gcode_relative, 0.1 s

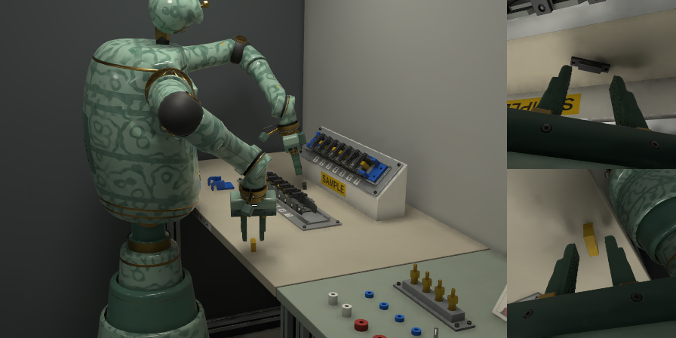R 245 -347 42, 5 26 -97, -99 14 -1, 32. L 488 148 62, 24 -5 -97, 23 97 1, 45. Base. Camera -91 -2079 727, 18 94 -28, 98 -19 0

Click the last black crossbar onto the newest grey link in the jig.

T1 G91 G1 X0.1 Y2.0 Z-4.4
T2 G91 G1 X0.4 Y0.0 Z0.4
